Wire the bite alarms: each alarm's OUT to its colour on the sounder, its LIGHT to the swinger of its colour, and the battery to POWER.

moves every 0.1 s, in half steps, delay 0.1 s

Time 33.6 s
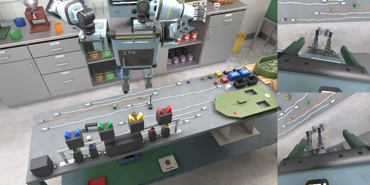C544 R429651498501600500400501497110e371604548 L504645514500600500400500497110e578609516

hold
B500499501
B501496502
B502491504
B504487506
B505483509
B506479511
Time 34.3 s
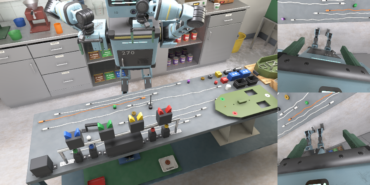C544 R427651496501600500400501496110e369604546 L502645513500600500400500495110e576609516

B506475512
B507472514
B508470516
B509467517
B510465517
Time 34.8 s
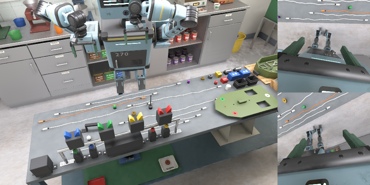C544 R419651490501600500400501492110e357604536 L493645510500600500400500491110e566609516

B511463518
B511462519
B510462520
B510462520
B510462519
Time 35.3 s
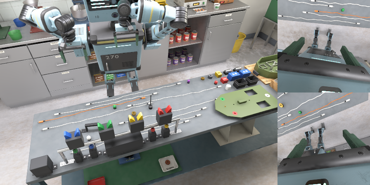C544 R407651479501600500401501485110e342604521 L479645504500600500401500484110e551609515

B510463518
B510465518
B510467517
B509469516
B508471515
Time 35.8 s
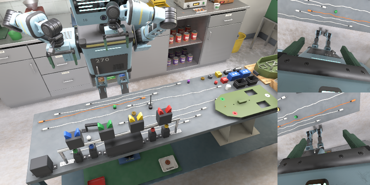C544 R394651466501600500403501477110e327604504 L464645497500600500403500477110e536609513

B507474513
B506478511
B505481509
B504485508
B502490506
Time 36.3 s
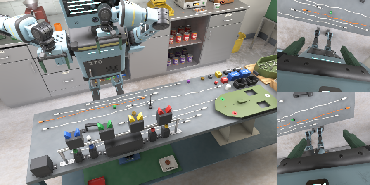C544 R387651457501600500404501473110e318604493 L455645491500600500404500472110e527609511

B501494503
hold
hold
hold
hold
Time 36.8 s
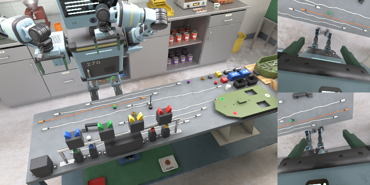C544 R385651456501600500404501472110e316604490 L453645490500600500404500471110e524609511

hold
hold
hold
R496500499500502500500
R491498495498504499500
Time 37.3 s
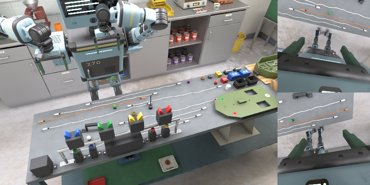C544 R385651456501600500404501472110e316604490 L453645490500600500404500471110e524609511

R483498493496506499500
R478496491496508499500e487502515
R472496490496510499500e484502520
R468496488494512498500e481506522
R462496487494516498500e477510522
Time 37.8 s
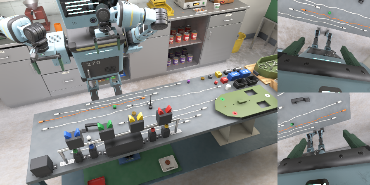C544 R380650454502600497403501478110e313605493 L453645490500600500404500471110e524609511

R455496485494518498500e474512526
R450496485493518496500e469516528
R446498486493520496500e466520530
R444500486493520496500e466522530
R439504486493522496500e466526530
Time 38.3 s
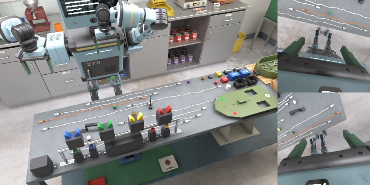C544 R367649450504599490400504496110e305609500 L453645490500600500404500471110e524609511

R439508488493522494500e464532531
R439512488496522493500e464536529
R439516488496522493500e465540527
R440520491496522493500e464546525
R444524492497520491500e467550521
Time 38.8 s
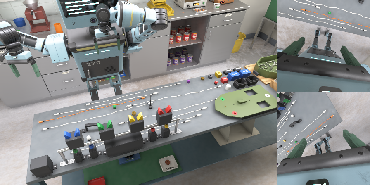C544 R350652446509598484402511516110e296618508 L453645490500600500404500471110e524609511

R448530491498520491500e468552518
R455534491498518491500e472554510
R462538489498516491500
R470544487501514490500
R479546486503512490500e481560494
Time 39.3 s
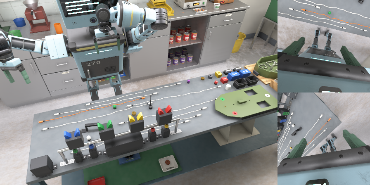C544 R338661444515597481407520531110e287633512 L453645490500600500404500471110e524609511

R488544484502510492500e486560485
R497546482502508494500e489560480
R506544481502504494500e495552474
R514542479501502496500e496554470
R521538477e502546463
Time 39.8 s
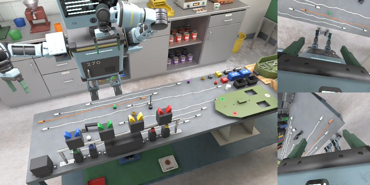C544 R337673439521596482411526538110e284649507 L453645490500600500404500471110e524609511

R528536477500498500500e506540460
R532534476e508534459
R536526475498496501500
R538522476496496505500e515524455
R540516476496494507500e518514453 Le501496502
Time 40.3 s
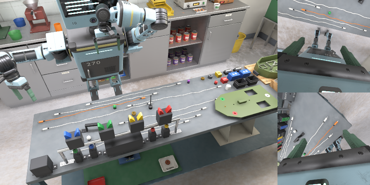C544 R345682432520596481410526536110e286659497 L453645490500600500404500471110e524609511

R542512477495494509500e518504453
R545508476493494510500e521500450
R542504477493494510500e521496456
R535502481493494510500e519490464
R532496482490494512500e520484466
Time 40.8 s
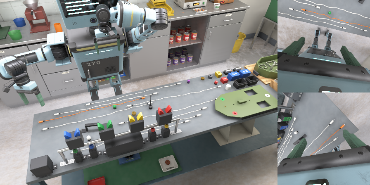C544 R356685426513596477407520530110e292661484 L453645490500600501404500471110e524609511

R530496482490496514500e523482465
R528494483492496514500e522480467
R523492484492496512500e521478473
R521490485490496512500e517476476
R516490488490498512500e518478480
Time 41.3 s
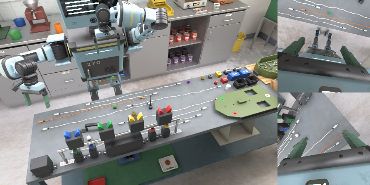C544 R363683422503595470404511526110e298656476 L453645490500600500404500471110e524609511

R514490489490498512500e515478484 Le499498502
R514490489491498510500e514480487
R511490491493500508500e514478489
R507488492493500508500e510478493
R504492495494500507500e507484496
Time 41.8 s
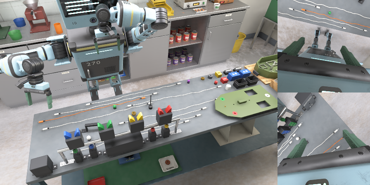C544 R367680419493592462403503524110e302650471 L453645490500600500404500471110e524608512

R505494497496498505500
R503496497497500503500
R501496496498500501500
hold
hold
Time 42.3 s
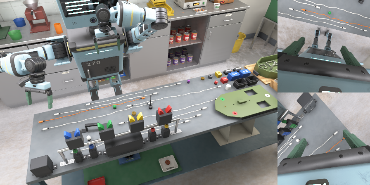C544 R367679418490591459403500523110e304647470 L453645490500600500404500471110e524608512

R512502495498504501495 L525502486496492499495
R522502488498506501487 L554504472490482497487
R534504483495508503500 L580512461487474496500
R539506482493510502492 L592520458485472494491
R539512487493510502500e538486471 L593530459484470491500
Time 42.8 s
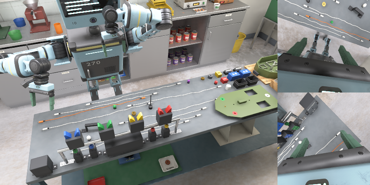C544 R373679415487589457404500528090e308646466 L466647484503600493409500458090e531611515

R536516490493510502492 L591540460483470489492
R535520494495510503500 L589550466484470489500
R535522496496510501491 L586556469484472489492e545530530
R535524496494508500500 L586560471485472487500e542530529
R533522495493508502492 L586560471485474487491e537534523
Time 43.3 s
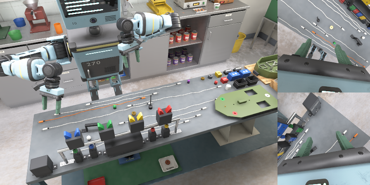C544 R383684413482587454407500537072e317644459 L490660475516597481424500435072e545619523

R532524497495508503500 L584560470487474486500e532532520
R532522497495510503492 L586560471487472486492
R532524497493510502500 L585560473487472486500
R534522498493508502492 L583558472488474484492
R534522498494508505500 L583560472490474485500
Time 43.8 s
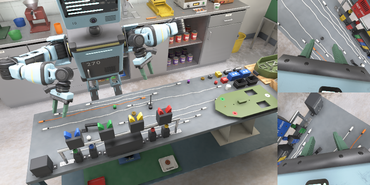C544 R391690412476583451411500545049e327644453 L512676467533591477442500418048e553629528

R532522497494510505492 L583560472490472485492
R533524495495510503500 L586560471491472483500
R533526493495508503494 L584560470492474483494e505526491
R531530488495508503500 L579560467494474486500e499522483
R530536482495508503500 L575560459496476486500
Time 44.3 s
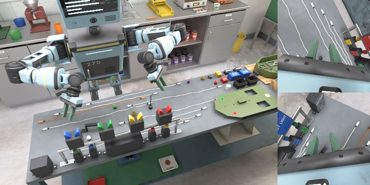C544 R400697411468580449415499552034e340646448 L535693460552583481465500406033e557638528

R531542472498508501500 L568560453497478489500
R531548465498506501500 L563562448498478493500
R529552457498506499500 L557562442497480497500
R529558450498506499497 L552560436499482498497
R528560448500506500500 L549560433500484500500
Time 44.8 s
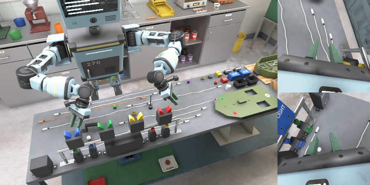C544 R408708403464579450418500558034e352652444 L551708448560579490483500401033e554645518

R527560450500504500500 L544558434500484500500
R523550457498504499500 L537548446498486499500
R518538468 L527536458498490501500
R509518482 L513518477
R504504495500500500500
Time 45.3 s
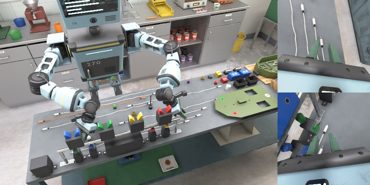C544 R415722390462579451421500561031e364661442 L563722433562579499498500400030e546655505

R500500500 L499500498
hold
L498502499500500500500
R499502498500500500496 L498500499
R498518491
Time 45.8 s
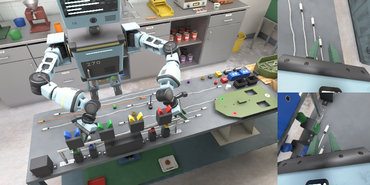C544 R415723390462579451421500562029e365662442 L563722432562579498497500400030e546656504

R501536484
R501542484
R501538488
R500532494
R501528498500500500497
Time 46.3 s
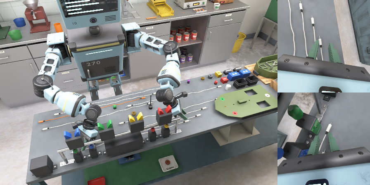C544 R415732387461579452421500562027e367666442 L563722432562579498497500400030e546656504

R500516500500500500497
hold
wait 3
R501502498
R501506498
hold
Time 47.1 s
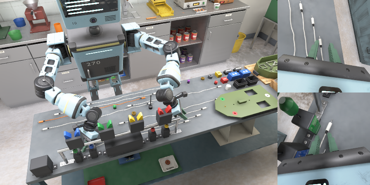C544 R415734387462579451421500562024e368668442 L563722432562579498497500400030e546656504

hold
R497502512502508499500
R494500521503518497496
R493500525504526495500
R493500525506532495493
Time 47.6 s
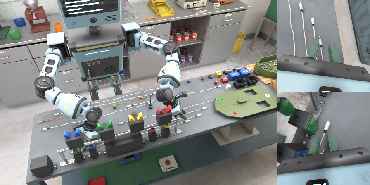C544 R414735388460579454424500565024e368669443 L563722432562579498497500400030e546656504

R493500523506534495500
R494498521504532495500
R495490517502526494500
R495478509501516496506
R490470497499498502500
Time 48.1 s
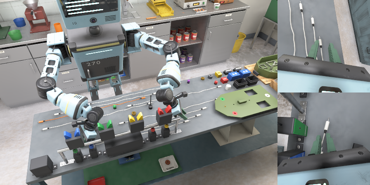C544 R413734394453583470447500585016e370670443 L563722432561579498497500400030e546656504

R486470485496484507514
R481476480495476511500
R483480480493474508500
R489488488496482505500
hold
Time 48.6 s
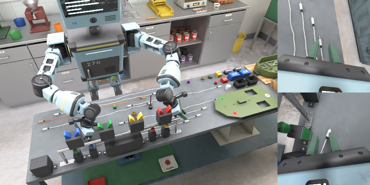C544 R409727391453579461436500577031e366665442 L563722432561579498497500400030e546656504

hold
hold
hold
R491510502498516499497 L506518502500500500497
R482518503498530499494 L510536503
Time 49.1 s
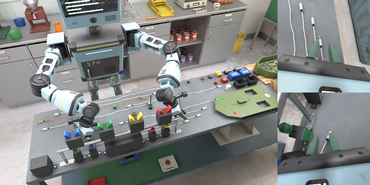C544 R408727391453579460435500576031e365665442 L563722432561579498497500400030e546656504

R480524505499532502500 L512544503500500500495
R484522504500528500500 L510538501
R491520503500518500500 L506532502
R496518501500508500500 L502524501
R498518499 L501518498
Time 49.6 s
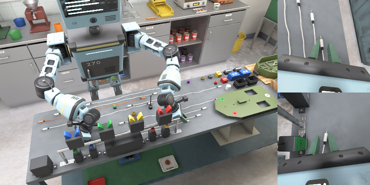C544 R404733392445579472455500589025e369669443 L565732433561579498497500400024e546661504

R500516500 L501516496
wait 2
R500502500
L500500500
hold
L496504499
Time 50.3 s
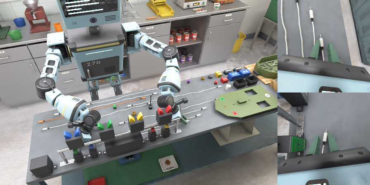C544 R404735392445579472455500589025e369671443 L565735432561579498497500400024e545663503

L492506498
hold
hold
hold
L502502501
R500502500500500500475 L504502501500500500476
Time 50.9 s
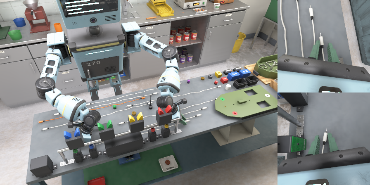C544 R404735392445578472455500589025e369671443 L564736432561579498497500400024e544663503

hold
L502500499
hold
R500498500 L502498501
R500474500 L502474501
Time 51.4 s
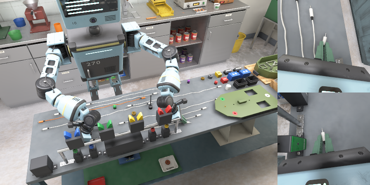C544 R404735392445579472455500589010e369671443 L565736432561579498497500400005e544663503

R500442500 L500442500e506462508
R499414502 L498410501
R500402508e490432499 L495396509
R498398520e489412503 L489396522
R494402536500498500500e481400509 L485402537
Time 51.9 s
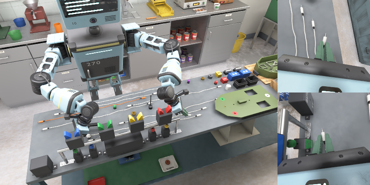C544 R404719393445579472455500589010e367661442 L564719433561579498497500400005e547653506

R480416555502496501500e466394517 L472416552
R466430565502494501500 L458428565500502500500
R453438561502492501500e436428525 L442436564501504498500
R442440550502490501500e430426534 L429440556502504501500
R434442541502488499500e422436538 L421444548502506501500
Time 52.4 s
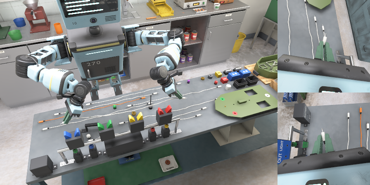C544 R396695408447578468449500586010e356637447 L553695448562578496495499400005e553641517

R429446537502488499500 L418446545502508501500e489456509
R428444533500488500500 L413444541500508500500e480446505
R426448532500488500500 L410448542502506501500e475450499
R424444530500486500500 L411448541502506501500e474456495
R427446529500486500500e413502547 L413448539502508501500e473460492
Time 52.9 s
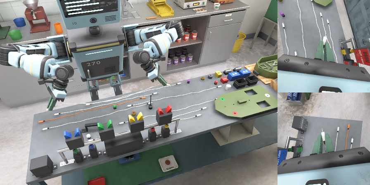C544 R377681417452579462439500579010e333626457 L531680460561579492488500401005e550630520

R429450527499486502500e417514547 L409450534500510500500e465458485
R431456523501486502500 L402458528500510500500e457460477
R437464517502484501500 L395466515502512501500e445460467
R442474512500482500500 L392476506501516502500
R451488504500480500500 L390488491499518502500
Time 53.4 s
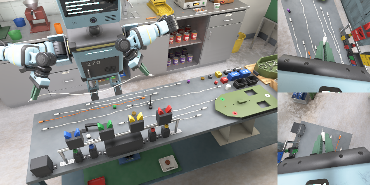C544 R360669423456579456429500571010e311629471 L509669467561578487479500402005e539619516

R459496498500480500500e452550528 L391498480500518500500e419470455
R464504494500480500500e460556522 L391506472502520501500e407464460
R465508490500482500500e464550523 L393508468500520500500e411476461
R470508489500482500500e469542526 L394508469499520502500e416494459
R474510490500480500500e471542527 L395512467499522502500e418506459
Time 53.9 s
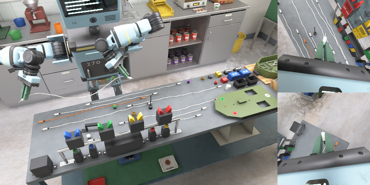C544 R348669422466579449417500555010e298641479 L477669461557578476461500408005e517611504

R483512487499476502500e476538524 L397518461498524501500e423512463
R495512482500474500500 L401524454495528503500e429516466
R516516473500470500500 L409534446490530505500
R536518469500466500500 L422542439487534509500
R556520466500466500500 L440550434486536513500
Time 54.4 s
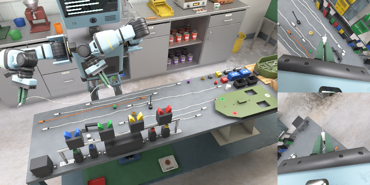C544 R347672417479579442406499533010e293649484 L450675449547578460440495420005e497614494

R567520463500468500500 L457552435485534514500e508548471
R573520463500468500500 L465554435487532515500
R575520464498466499500 L467556436487534515500
R575520464499466498500 L467556434487534517500
R575520466501468498500 L467556434489532517500
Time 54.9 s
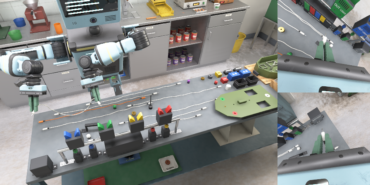C544 R366678407497578438400499503010e298647477 L438690432521577440420478444005e497626487

R571522465500470500500 L469562428491532518500
R567524463500472500500 L472570425491530516500
R553526468500476500500 L476574424493524510500
R541528474500482500500 L481578423496518507500
R525528478498488499500 L487576425497514503500
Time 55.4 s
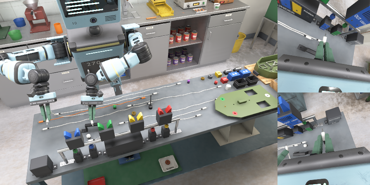C544 R382683399512579440402499479010e307646467 L431706414497574433413465465005e499643482

R518526482499490498500 L492574429499510502500
R512522487501494498500e509502492 L496562443499506502500
R509516490500496500500e508496494 L498548458
L500524477498502499500
hold
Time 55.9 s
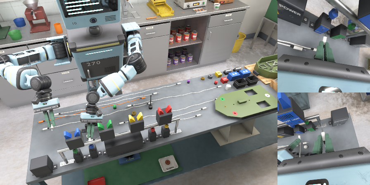C544 R387690394517578440404500471010e310647464 L427724397489573433411462473005e492658478

R500498500 L502500501
hold
hold
hold
hold
L506504502
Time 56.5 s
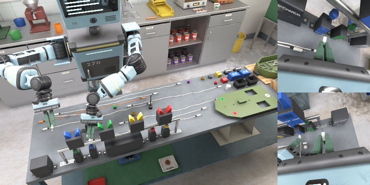C544 R387690394518578440404500471010e310647464 L428724397489573432411463473005e492659478

L510510503
L510510501
L509506497
L507502492
L506502487
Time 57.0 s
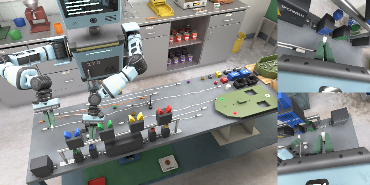C544 R387690394517578440404500471010e310647464 L430726397489573433411463473005e493660478

L504500487
L503500488
hold
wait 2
L504498493
L505500489
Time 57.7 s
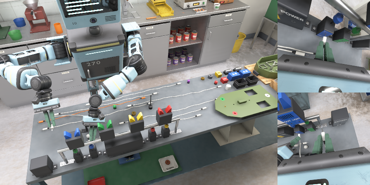C544 R387690394517578440404500471010e310647464 L430726395489573433411463473005e493661478

L506500487
L506500485
hold
hold
L506498487
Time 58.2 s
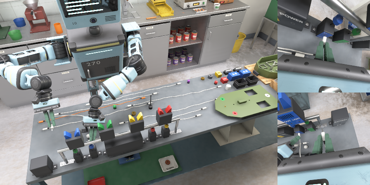C544 R387690394517578440404500471010e310647464 L431726394489574433411463474005e492661478

L508498481
L511498478
R501502498 L513500477
L514500473
L517500472
